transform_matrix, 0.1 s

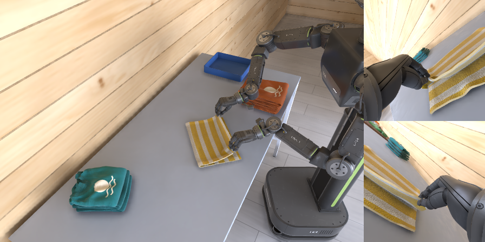R 572 -99 62, 48 11 -87, 85 18 49, 0, tips 14 32 105, 19 43 106, 3 41 106, -11 38 102, -23 40 92. L 522 123 62, 49 11 -87, -85 -19 -50, 0, tips 10 -39 101, 18 -46 106, 3 -49 106, -11 -40 103, -23 -40 92. Base. Camera 684 932 981, 6 -73 -68, -100 -3 -5
right matrix: -0.214 0.849 0.482 0.572 0.977 0.184 0.109 -0.099 0.004 0.495 -0.869 0.062; gripper: 0.000; thumb: 0.014 0.032 0.105; index: 0.019 0.043 0.106; middle: 0.003 0.041 0.106; ring: -0.011 0.038 0.102; little: -0.023 0.040 0.092
left matrix: 0.220 -0.846 0.485 0.522 -0.976 -0.190 0.110 0.123 -0.001 -0.497 -0.868 0.062; gripper: 0.000; thumb: 0.010 -0.039 0.101; index: 0.018 -0.046 0.106; middle: 0.003 -0.049 0.106; ring: -0.011 -0.040 0.103; little: -0.023 -0.040 0.092
base: 0.000 0.000 0.000

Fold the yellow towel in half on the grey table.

right matrix: -0.215 0.848 0.484 0.570 0.977 0.186 0.108 -0.100 0.002 0.496 -0.868 0.059; thumb: 0.017 0.067 0.086; index: 0.015 0.022 0.095; middle: 0.004 0.031 0.100
left matrix: 0.221 -0.845 0.487 0.520 -0.975 -0.192 0.109 0.122 0.001 -0.499 -0.866 0.059; thumb: 0.016 -0.061 0.089; index: 0.017 -0.028 0.097; middle: 0.004 -0.037 0.101; ring: -0.011 -0.039 0.103
